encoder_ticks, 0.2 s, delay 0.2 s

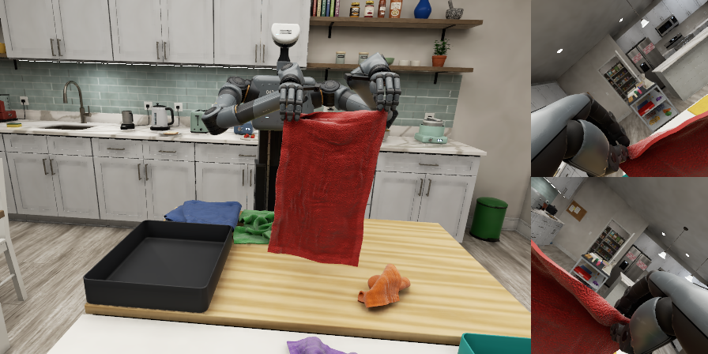R joints 60 29 -43 98 4 -88 63, 703 -65 1288, 48 -10 -87, 86 -16 49, 4, tips 17 44 120, 25 64 125, 6 64 125, -13 57 122. L joints 56 48 -32 98 33 -62 40, 747 170 1327, 49 -8 -87, -85 15 -50, 0, tips 17 -46 121, 24 -57 124, 6 -57 124, -13 -52 121. Torso joints 790. Base. Camera 1638 -247 1388, -95 11 -28, 10 99 3
2727,2384,1556,3164,2093,1045,2770,4,17,44,120,25,64,125,6,64,125,-13,57,122,2687,2596,1687,3158,2422,1347,2498,0,17,-46,121,24,-57,124,6,-57,124,-13,-52,121,790,0,0,2048

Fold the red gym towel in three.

2790,2292,1499,3054,2067,1052,2818,0,21,65,110,23,44,117,6,52,120,-14,57,121,2641,2658,1736,3139,2499,1406,2421,0,21,-69,108,23,-40,116,6,-48,120,-13,-52,121,790,0,0,2048
